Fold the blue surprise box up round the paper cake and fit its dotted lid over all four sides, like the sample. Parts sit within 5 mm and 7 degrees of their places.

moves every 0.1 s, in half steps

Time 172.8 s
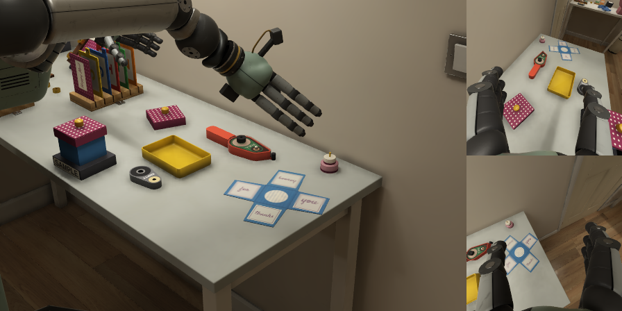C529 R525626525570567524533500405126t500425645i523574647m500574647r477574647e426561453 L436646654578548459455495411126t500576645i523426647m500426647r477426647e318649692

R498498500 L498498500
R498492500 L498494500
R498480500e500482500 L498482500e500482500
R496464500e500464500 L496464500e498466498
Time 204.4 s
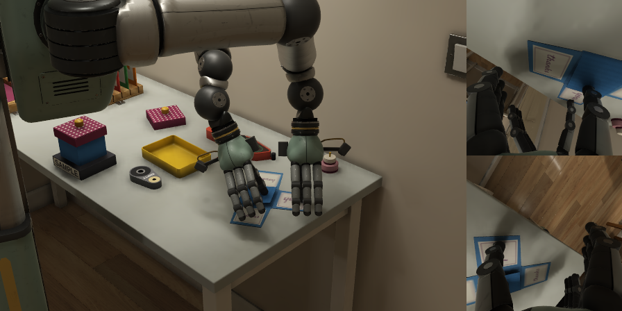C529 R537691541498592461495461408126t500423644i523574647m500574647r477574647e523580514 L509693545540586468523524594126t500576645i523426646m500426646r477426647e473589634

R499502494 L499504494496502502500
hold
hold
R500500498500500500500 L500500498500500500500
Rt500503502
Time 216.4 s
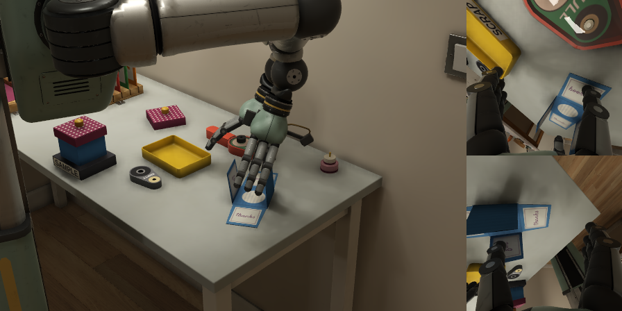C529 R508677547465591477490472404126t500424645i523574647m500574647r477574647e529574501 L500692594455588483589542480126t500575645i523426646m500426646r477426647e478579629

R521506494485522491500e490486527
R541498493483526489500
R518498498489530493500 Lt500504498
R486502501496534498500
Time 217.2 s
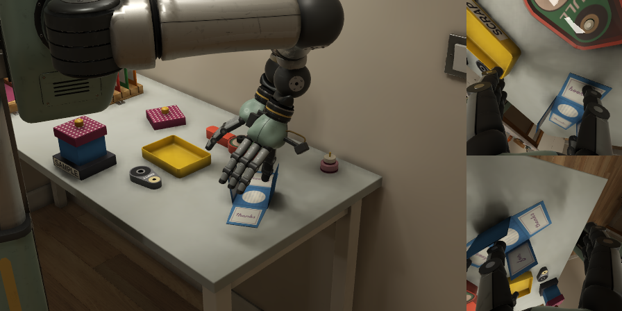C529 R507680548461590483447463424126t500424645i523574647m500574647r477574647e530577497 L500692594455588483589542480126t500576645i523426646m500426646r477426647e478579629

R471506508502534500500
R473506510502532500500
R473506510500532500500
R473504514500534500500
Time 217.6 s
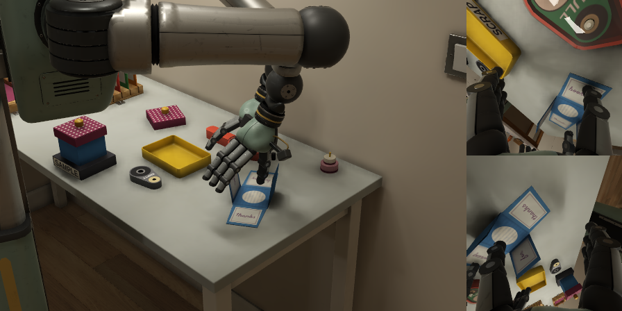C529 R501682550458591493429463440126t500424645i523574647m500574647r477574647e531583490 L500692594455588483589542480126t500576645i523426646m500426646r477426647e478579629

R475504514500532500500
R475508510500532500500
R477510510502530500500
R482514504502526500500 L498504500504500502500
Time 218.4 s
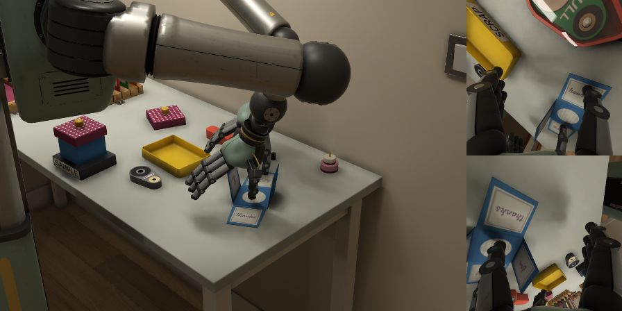C529 R493690551459591507414463465126t500424645i523574647m500574647r477574647e531593480 L499692593459591498590540482126t500576645i523426646m500426646r477426647e480578625

R488524495e497508506 L496498520520504498500
R484520497500502500500 L498490544
R486520497 L499490536t500499500
Rt500503501 L499496512t500498501
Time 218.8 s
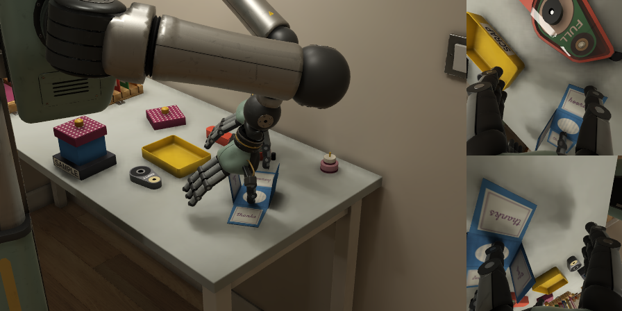C529 R491693551461592509412466465126t500421644i523574647m500574647r477574647e530594480 L499691598461592507590540484126t500578644i523426646m500426646r477426647e481575625

hold
Rt500505502 Lt500498501
Rt500505502
Rt500506503
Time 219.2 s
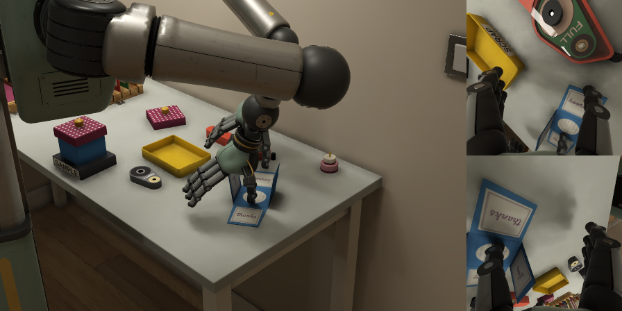C529 R491693551463592510412468466126t500422644i523574647m500574647r477574647e530594480 L499691598460591507590541484126t500576645i523426646m500426646r477426647e481576624

hold
Rt500506503
Rt500507503
L499508506
L501514508
R494514501t500507503 L497510490
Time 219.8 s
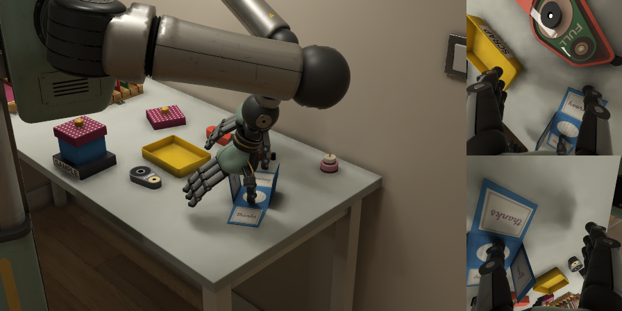C529 R491693551463592510412468466126t500423644i523574647m500574647r477574647e530594480 L500693599460591507590540484126t500575645i523426646m500426646r477426647e481577624

R496514506t500508503 L491504469
R494514505 L490500471
R494514501 L493494483496502504500
L496482496483504507500
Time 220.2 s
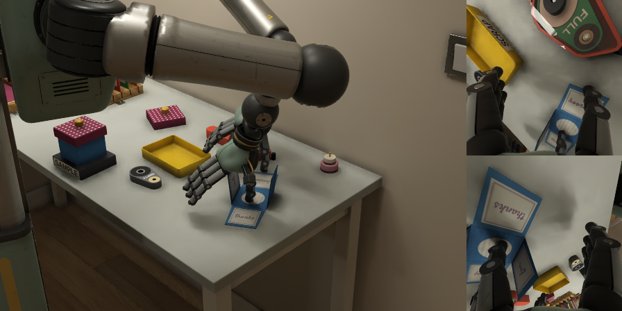C529 R491693552463592510412468466126t500427646i523574647m500574647r477574647e530594481 L498692596460592507590540485126t500576645i523426646m500426646r477426647e481577624

L500472504469504507500
Rt500502501 L501466506463502507500
L498468504461500505500
Rt500501500 L491474493466496499500
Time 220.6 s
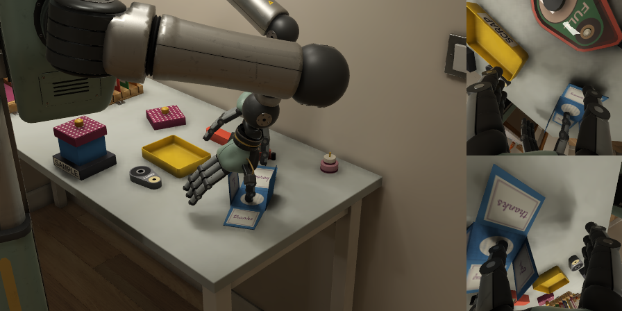C529 R491693552463592510412468465126t500427646i523574647m500574647r477574647e530594481 L498686597456588484588540475126t500576645i523426646m500426646r477426647e476575632

Rt500501500 L486480481471492491500
R495514492 L479484466475488484500
R495514488t500501500 L476490450482486478500
R495514488t500501500 L475496442486482477500
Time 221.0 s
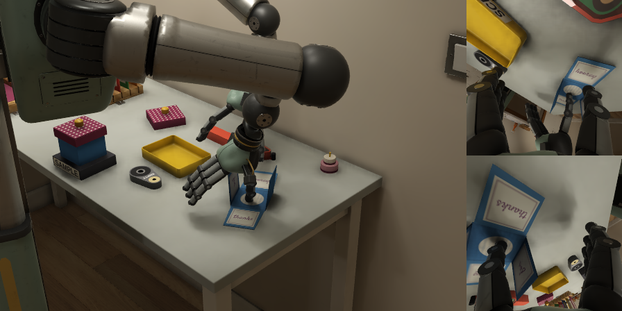C529 R491693552462592510412468465126t500426645i523574647m500574647r477574647e530594480 L495683589468588465594525476126t500576645i523426646m500426646r477426647e464576646

Rt500501501 L477500438488480477500
Rt500501501 L479504440493486485500
R499512490 L485508445497494494500e500512498
R503506488 L488514449498498498500
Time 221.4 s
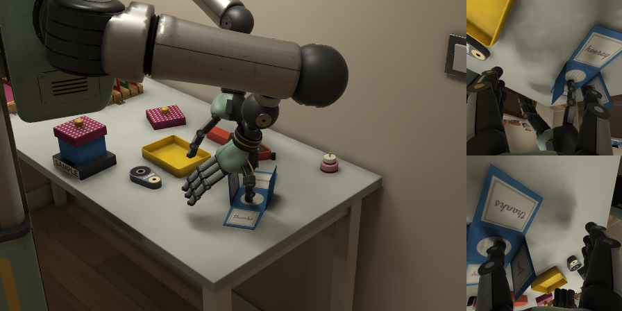C529 R491693552462592509412468464126t500424645i523574647m500574647r477574647e530594480 L491683577482588457598513485126t500576645i523426646m500426646r477426647e457580652

R507502487 L488518451498500500500
R507502489 L488524455
R503498490 L489524461
R503484486496500506500 L492518475
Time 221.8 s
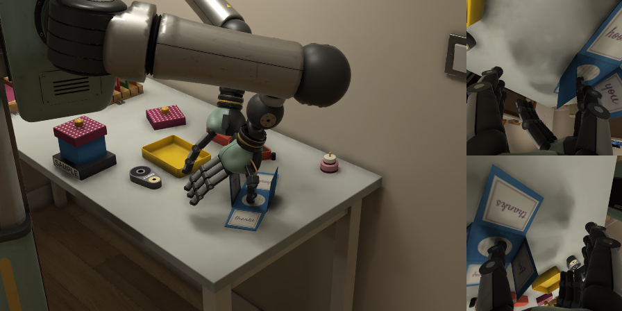C529 R492692550460591508413465465126t500425645i523574647m500574647r477574647e531593479 L488688566482588456598513485126t500576645i523426646m500426646r477426647e460585648

R504464482498498504500 L495510488
R502444480t500499500 L497510492500500502500
R496434480 L497512492500502504500
R494430479 L499512492501504508500
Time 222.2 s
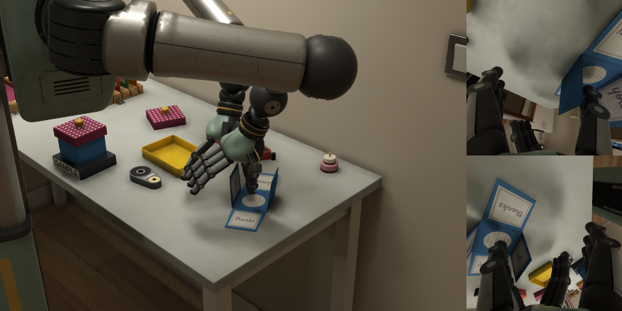C529 R493683547459591507414464464126t500425645i523574647m500574647r477574647e532588474 L487691564481588456598514485126t500576645i523426646m500426646r477426647e462587647

R494430479 L499510494501508514500
R492442473 L502512496503508516500
R491460467498502502500 L502512496505508514500
R487494469492512501500
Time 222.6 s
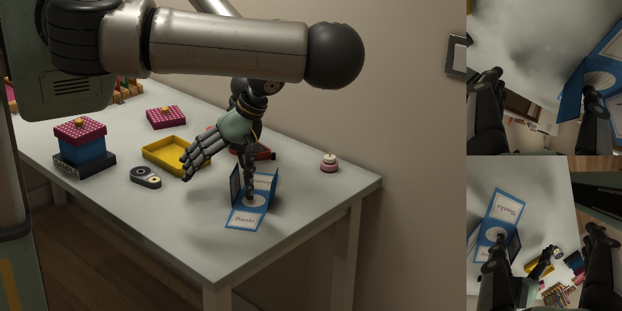C529 R491669541458591507414463465126t500424645i523574647m500574647r477574647e533581467 L488694563468586459595525479126t500576645i523426646m500426646r477426647e469588639

R482526474484524501500
R481546482480528502500 L498500502500500500500
R485554489482528502500
R490566497482526498500e496534524
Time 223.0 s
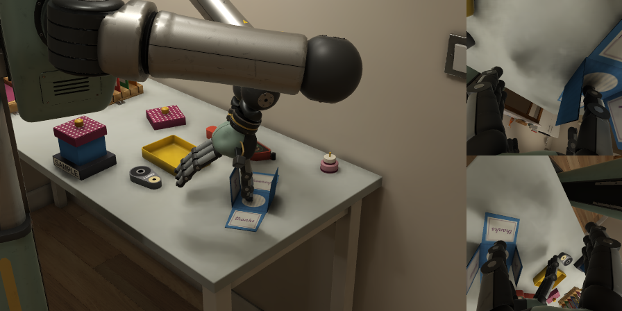C529 R488676537458591504410459485126t500424645i523574647m500574647r477574647e532587467 L488694563467585460594526479126t500576645i523426646m500426646r477426647e469588639

R492574503484524499500
R494562505490514499500
R498540502
R498518500 L498498498
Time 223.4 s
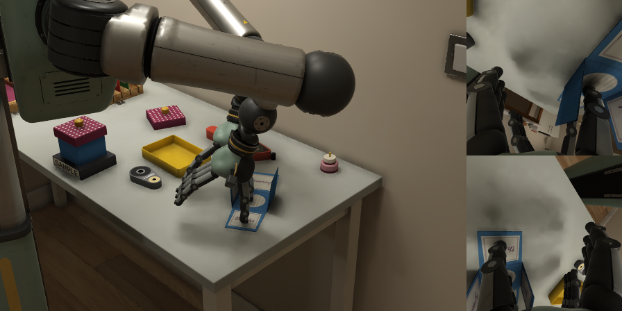C529 R487691537459591500409459501126t500424645i523574647m500574647r477574647e531594472 L488694563467585460594526479126t500576645i523426646m500426646r477426647e469588639

hold
hold
Rt500500499
hold
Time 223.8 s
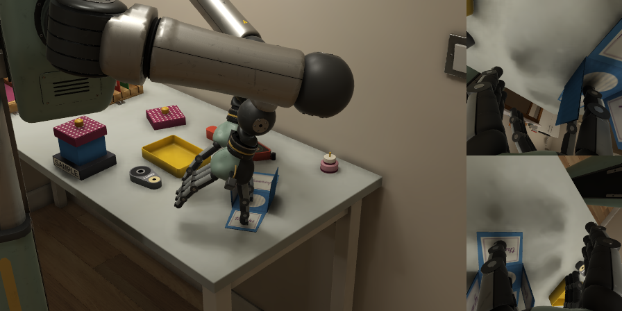C529 R487691537460591501409460501126t500424645i523574647m500574647r477574647e531594473 L488694563467585460594526479126t500576645i523426646m500426646r477426647e469588639

hold
L499460506506500499500
R498494500 L501422512512500497500
R498456500 L502408518516500495500
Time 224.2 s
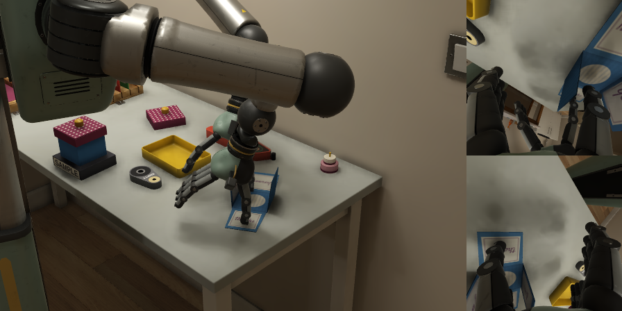C529 R487691537460591500409460501126t500424644i523574647m500574647r477574647e531594473 L488686565468588464595526480126t500576645i523426646m500426646r477426647e469583640

R500418500 L504414522516500497500e502430504
R502414502504494500500 L511434539516502499500
R503426510510486501500 L517452560520506502500
R509446517514478501500 L520468574520506504500
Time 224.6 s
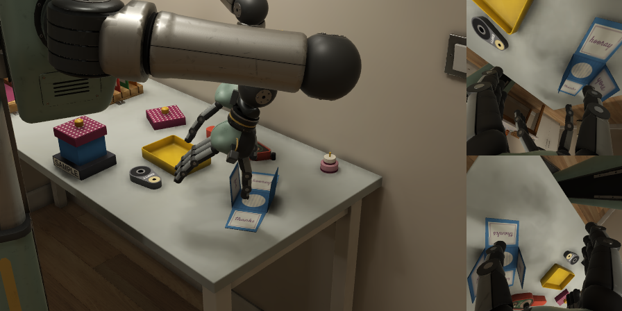C529 R488674538459591502409459495126t500424644i523574647m500574647r477574647e532585470 L491671574469592476595527482126t500576645i523426646m500426646r477426647e469569641

R512460521516474499500 L521480578522506506500
R514468525518472500500 L523498578523506508500
R516476529518472500500 L524516572525508508500
R517498542514478499500e501490534 L522532566527508508500
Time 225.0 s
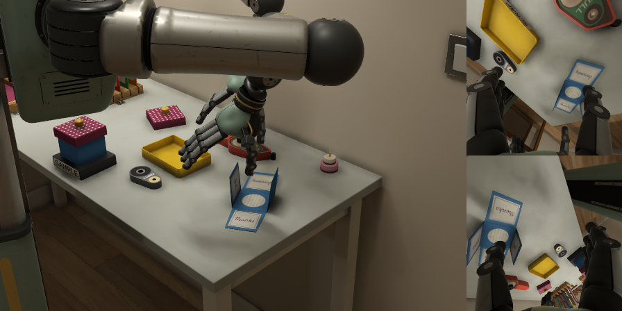C529 R491667544459591506412462471126t500424644i523574647m500574647r477574647e533581471 L496671592464593494592535482126t500576645i523426646m500426646r477426647e472564636

R516516550508486501500e498500548 L521538560527506508500
R509516535504494500500 L513526537518504506500
hold
hold
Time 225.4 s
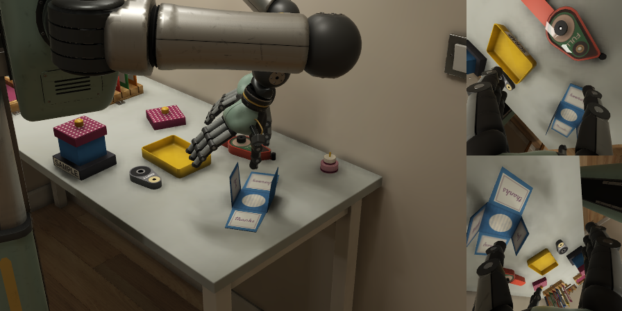C529 R494670552458591506414463464126t500424644i523574647m500574647r477574647e533581478 L500676601460591507590541484126t500576645i523426646m500426646r477426647e478566629

hold
hold
hold
hold
